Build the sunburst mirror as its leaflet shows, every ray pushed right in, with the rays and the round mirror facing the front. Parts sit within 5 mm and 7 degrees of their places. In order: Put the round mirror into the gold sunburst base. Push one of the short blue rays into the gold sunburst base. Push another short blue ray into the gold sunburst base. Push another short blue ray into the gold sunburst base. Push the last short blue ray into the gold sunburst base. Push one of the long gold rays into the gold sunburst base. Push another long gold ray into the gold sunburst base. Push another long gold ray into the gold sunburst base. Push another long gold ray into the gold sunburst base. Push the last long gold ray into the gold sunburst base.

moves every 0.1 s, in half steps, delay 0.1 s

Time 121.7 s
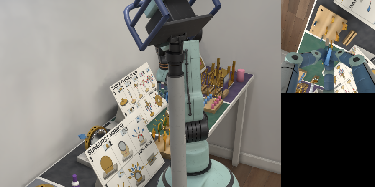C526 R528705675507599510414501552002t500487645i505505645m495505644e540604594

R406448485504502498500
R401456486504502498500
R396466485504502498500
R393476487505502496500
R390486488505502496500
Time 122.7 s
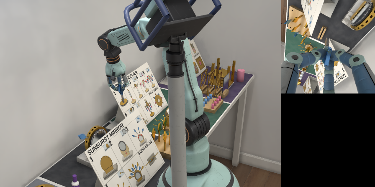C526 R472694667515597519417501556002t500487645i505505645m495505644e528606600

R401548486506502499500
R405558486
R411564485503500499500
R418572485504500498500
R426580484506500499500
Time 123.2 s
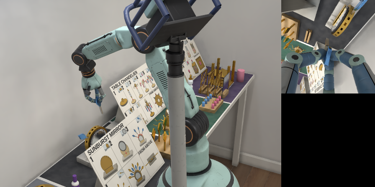C526 R447708664517596523418501557002t500487645i505505645m495505644e508614608

R440578485
R460570492502500501500
R479550498
R493524500
hold
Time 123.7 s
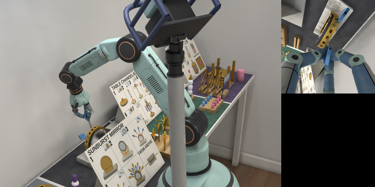C526 R435725661518595525418500558002t500487645i505505645m495505644e493625611

hold
hold
R502506501502502501500
R504514505504502501500
R504514505503502499500
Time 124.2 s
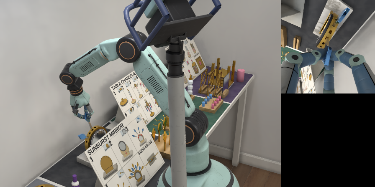C526 R435726662518595526419499558002t500487645i505505645m495505644e493625612

R503512502
R504514505
R504516505
R504518505
R504522505
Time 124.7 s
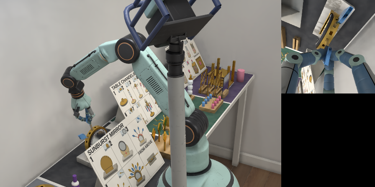C526 R436730663518595527419499559002t500487645i505505645m495505644e492626613

R505524506
R504522508
R502512504
hold
hold
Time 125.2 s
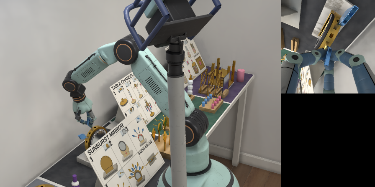C526 R437735664518595527419499559002t500488645i505505645m495505644e490628614

hold
Rt500515492i483489487m516489488
Rt500499500i499500500m501500500
Rt500498500i502501500m498501500
Rt500496500i503502500m497502500
Rt500491500i510505500m490505500
Rt500490500i511505501m489504501
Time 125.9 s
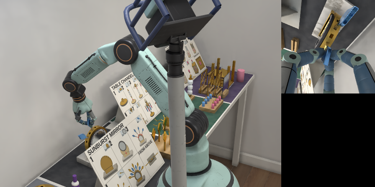C526 R437735664518595527419499559009t500483646i508507645m492507644e490628614

Rt500494501m490503502
Rt500499501i506502501m494502502
R498486496
R492464490
R499444487t500501500m499500500
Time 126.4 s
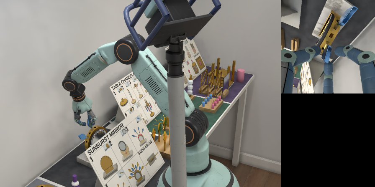C526 R437733664518595527419499559030t500476647i519512646m481511646e491627614

R515434489
R542434492497500501500
R570438500496498502500
R590446506494498501500
R599452507494498501500
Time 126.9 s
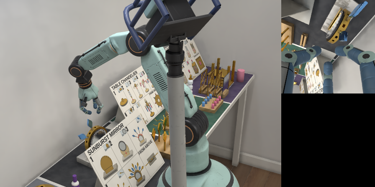C526 R448716662516595525418499558030t500477647i520512646m480511646e502617609

R600462506493498503500
R605466506493498503500
R606474507492498502500
R606482507492498502500
R605490509493498503500
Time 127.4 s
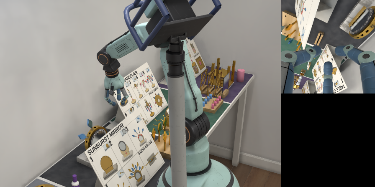C526 R476707663513597519417500556030t500477647i520512646m480511646e525607601

R607500510493498503500
R607510510491496503500
R604520511491496503500
R601532516493498503500
R597542518493498503500
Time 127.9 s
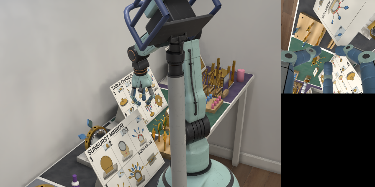C526 R505709666507599512415500553030t500477647i520512646m480511646e538604593

R593548520493496503500
R591556523493496503500
R585564524493498503500
R580568525493498503500
R577574526494498501500
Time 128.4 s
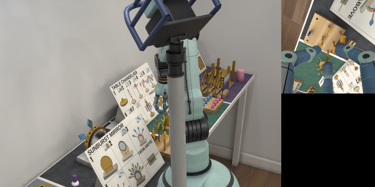C526 R530724671503600505414500551030t500477647i520512646m480511646e538605601

R570578526496498502500
R564584524496498502500
R555592523496498502500
R539590517497498501500
R522578510
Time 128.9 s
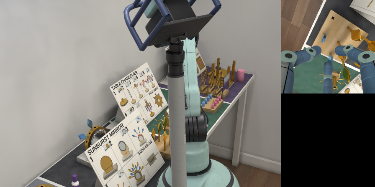C526 R546744677500600501413500549030t500477647i520512646m480511646e542612625

R509554504
R503524499
R500506500500500500500
hold
R500500500
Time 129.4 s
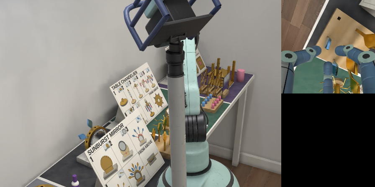C526 R549756678500600500413500549030t500477647i520512646m480511646e543618635

R500508500
R499524502
R499536502
R499538502
R498534499
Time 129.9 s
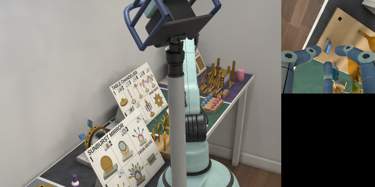C526 R549762679500600500413500549030t500477647i520512646m480511646e544621639

R498532499
R500526500
hold
hold
hold
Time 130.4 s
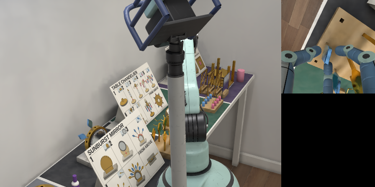C526 R549768679500600500413500549030t500477647i520512646m480511646e544625645

hold
R500500500t500505500i496497500m504498500
hold
Rt500505500m504498500
Rt500505500i496498500m504498500
Rt500505500i496498500m504498500
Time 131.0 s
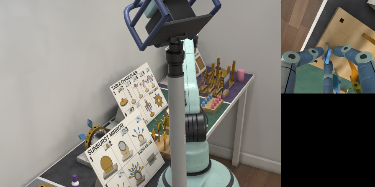C526 R549768679500600500413500549022t500482647i517509646m483510646e544625645

Rt500505500i496498500m504497500
Rt500505500i496497500m504497500
Rt500501499i499499499m501499499
Rt500512493i486491491m514491491
Rt500522486i474484480m526484480
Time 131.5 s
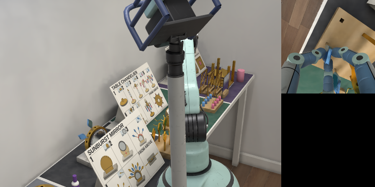C526 R549768679500600500413500549013t500486648i513508647m487508647e544625645

Rt500529479i468480471m532480471
Rt500529480i475481477m525481477
R500488500
R500466500
R498450499i476480477m524480477
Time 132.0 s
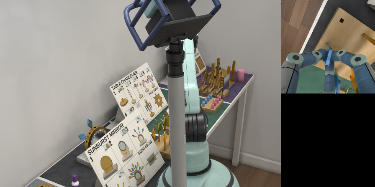C526 R549767679500600500413500549003t500489645i505506643m495506643e544624644

R498444499
R496432495
R491412489496500502500i477479478m523479478
R484398484
R478396483495502504500
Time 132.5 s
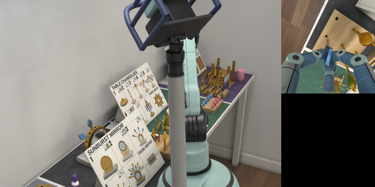C526 R548749677500600500413500549003t500488645i505506643m495506643e543614629

R468398483495502504500
R461400486493502503500
R454400490492502504500i478479478m522479478
R447406493492502504500
R437410496492504504500
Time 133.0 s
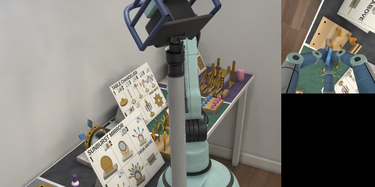C526 R539721673497600496413499550003t500488645i505506643m495506643e541606606

R430416500491504506500i479478478m521479478
R421422506491502506500
R413432511491502506500
R405444515491502506500t500529479i480478479m520478479
R398458518493502507500
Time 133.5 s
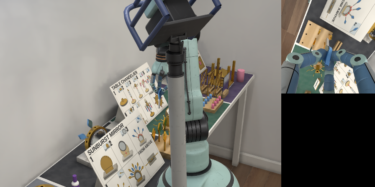C526 R519698673493599489415500552003t500488646i505506643m495506643e539604600

R394474520493504507500
R390488522491504506500
R390504522491502506500i481478480m519478480
R392520523494502505500
R393534522494504505500
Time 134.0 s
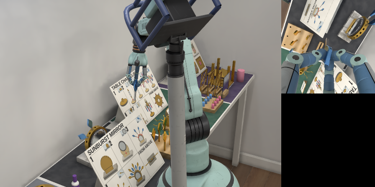C526 R491692678489598482416500554003t500488646i505506643m495506643e531608612

R397548519494504505500
R404558517494502505500t500530479i482477481m518478481
R412568515495502507500
R417580511497502505500
R425588507497502505500
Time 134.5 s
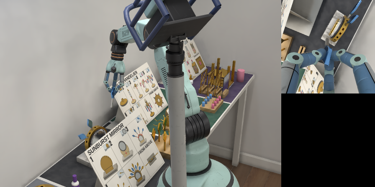C526 R464705682485596477417501556003t500488646i506505644m495506643e517618626

R441584501497502505500t500530478i483477481m517477481
R459576496
R475554495
Ri484477482m516477482
R498506499
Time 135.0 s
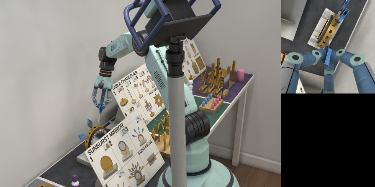C526 R450724683483595475418500557003t500488646i506505644m494505643e507628635

hold
hold
Rt500531477i485476482m515477482
R500502500
R503508499499502502500i486476483m514477483
R504514498
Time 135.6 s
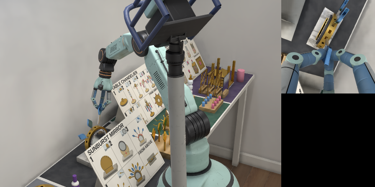C526 R450725682482595475418500557003t500488646i506505644m494505643e507628635

R502514497502502501500
R499512497
R498512496i487476483m513476484
R498516496
R496520495
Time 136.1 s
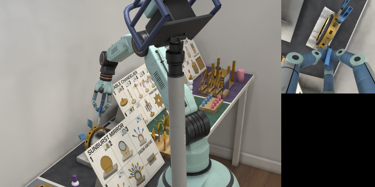C526 R450729682481595476419499558003t500488646i506505644m494505644e507628635

R496522495
R495522494
R496520495
R498514496
hold
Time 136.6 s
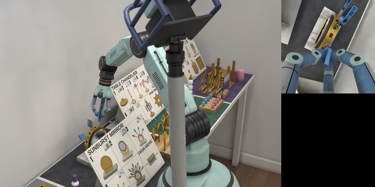C526 R449735680481595476419499558003t500487646i506505644m494505644e505630636

hold
Rt500518490i492488493m508488493
Rt500501500i499500500m501500500
Rt500498500i502501500m498501500
Rt500496500i504502500m496502500
Rt500492500i510504501m490504501
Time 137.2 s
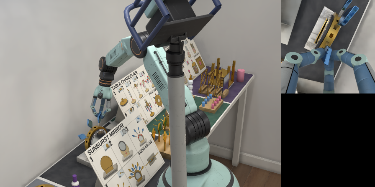C526 R449735680481595476419499558007t500485646i507506644m493506644e505630636

Rt500491500i513505502m487505502
Rt500494500i510504502m490504502
Rt500498500
R502488504
R508466510
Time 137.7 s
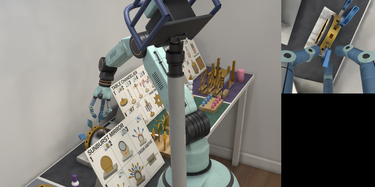C526 R449735680481595476419499558030t500476646i519511646m481511646e505630636

R516448516t500501500
R526442518
R546446522501498498500
R572458525504498498500
R591474523505498496500
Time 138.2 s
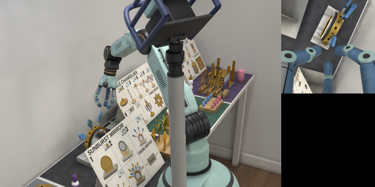C526 R457721685482595477418499558030t500477646i520511646m480511646e510626634

R597490520506498495500
R600502517506496495500
R599510514506496495500
R600516510509496494500
R598520509510496492500
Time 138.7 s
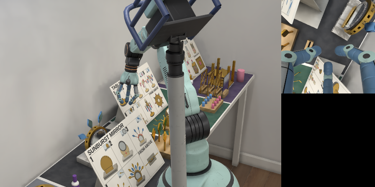C526 R484721690486597482417498556030t500477646i520511646m480511646e522619631

R600522510510496492500
R597522513510496492500
R596524512508496491500
R596524512507496493500
R596528515509496494500
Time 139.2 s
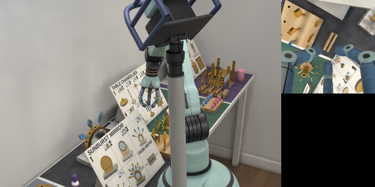C526 R509726693491599489415498553030t500477646i520511646m480511646e531616629

R595532517510496492500
R591540516508496491500
R584550519507498493500
R571566517506498495500
R553582514506498495500
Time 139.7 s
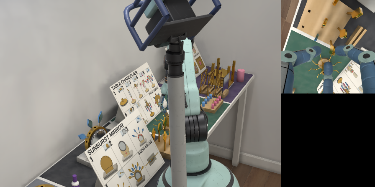C526 R536738698497600497413499550030t500477646i520511646m480511646e538617634

R533582508506498495500
R514570505
R504548501
R502522501
hold
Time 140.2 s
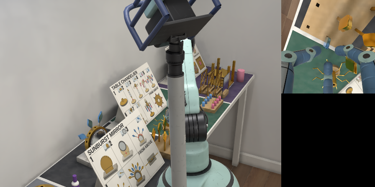C526 R543756699500600500413500549030t500477646i520511646m480511646e541625645

R500500500
hold
R498508499
R499524497
R501536498501498498500
R500538500
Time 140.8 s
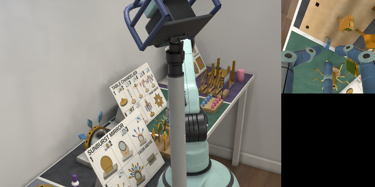C526 R543757700500600500413500549030t500477646i520511646m480511646e541627647

R500534500500500500500
R500534500
R500526500
R500512500
hold
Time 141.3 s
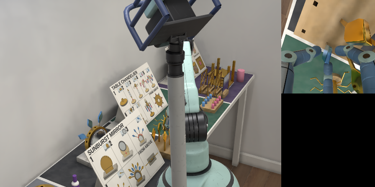C526 R543768699500600500412500548030t500477646i520511646m480511646e540632652

hold
hold
Rt500504500i497498500m503498500
hold
Rt500504500i497498500m503498500
Rt500504500i497498500m504498500
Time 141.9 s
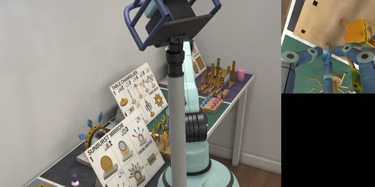C526 R543768699500600500412500548024t500481646i518510646m482510646e540632652

Rt500504500i497498500
Rt500504500i496498500m504498500
Rt500504500m504498500
Rt500504500i496498500m504498500
Rt500499500i496498500m499500500
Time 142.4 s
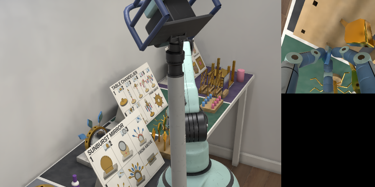C526 R543768699500600500412500548014t500486647i514508646m487508647e540632652

Rt500505497i493496496m507495496
Rt500517490i481488486m520487486
Rt500527483i472483476m531482475
R500488500t500529481i473482475m528482474
R500468500i475482477m525482476
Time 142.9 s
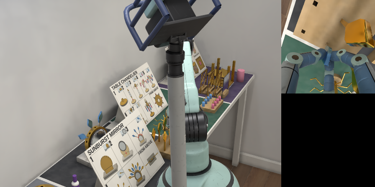C526 R543768699500600500412500548003t500488645i506506643m495506643e540632652

R500454500i474482476m526482475
R500448500t500527482
R499436502496500502500
R499418502491500506500
R496404502487502508500
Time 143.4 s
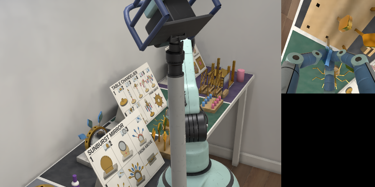C526 R543753699499600499412500548003t500489645i505507643m495507643e541625645

R491398503483504510500
R476402503478502514500
R459412503477502516500
R436430505474504516500
R413458506473504518500
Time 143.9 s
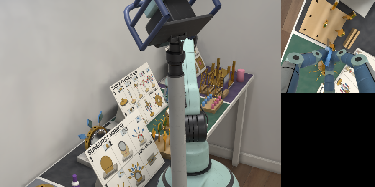C526 R536727699488598482414498551003t500489645i505507643m495507643e542619637

R399482506470504519500
R396500507469504520500
R393512507471504521500
R396518507472504520500
R396524507470504519500
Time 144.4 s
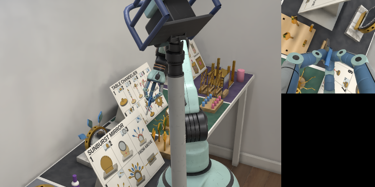C526 R508724700471586458416498554003t500489645i505507643m495507643e535629648

R396528507472502517500
R396532507473504518500
R397536505476504517500
R401540503478504514500
R401542500479504513500
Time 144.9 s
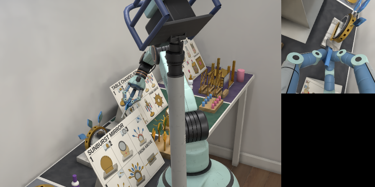C526 R480731701459569440417500556003t500489645i505507643m495507643e525648662

R411542495485502511500
R429540490490502508500
R455528488
R480514494498502503500
hold
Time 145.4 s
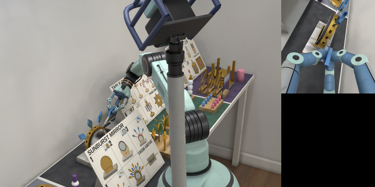C526 R462739699454559434418501557003t500489645i505507643m495507643e516664667

hold
hold
R501506496501500498500
R501512488
R499512487
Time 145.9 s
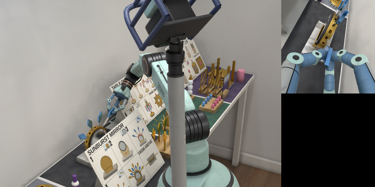C526 R462741699454559434418500557003t500489645i505507643m495507643e516664667

R494510491
R492510490
R493510488
R492512487
R489514485
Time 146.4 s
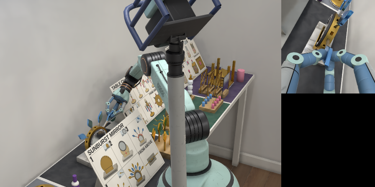C526 R461743696454559434418500557003t500489645i505507643m495507643e515663666

R488516482
R489514485501500498500
R494508491
hold
hold
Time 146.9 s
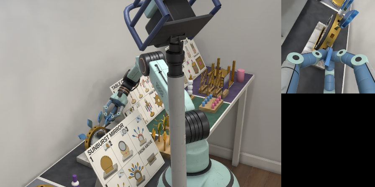C526 R458747692454560434418501557003t500489645i505507643m495507643e513663665

hold
Rt500514492i486490489m514490489
Rt500499500i499500500m501500500
Rt500498500i502501500m498501500
Rt500496500i503502500m497502500
Rt500492500i507503501m492503501
Rt500491500i509503502m490503502
